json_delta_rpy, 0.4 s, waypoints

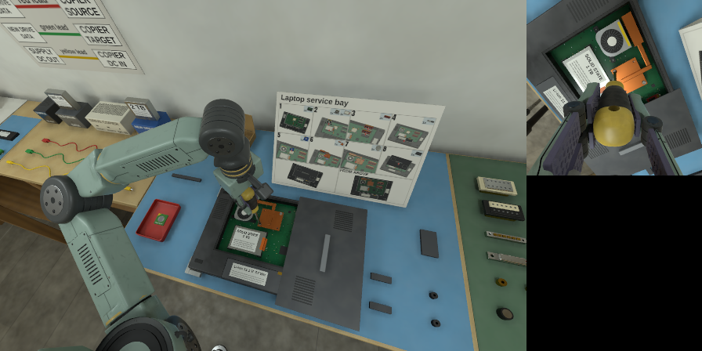R 572 -60 1055, 1 0 -100, 88 -48 1, 31. Base. Camera 342 -226 1562, 50 25 -83, 28 -95 -12

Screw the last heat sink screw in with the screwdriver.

{"arm": {"position": {"x": 2.9, "y": -1.1, "z": -2.0}, "rotation": {"roll": 0.3, "pitch": 0.9, "yaw": -53.8}, "grip": 0.00}}
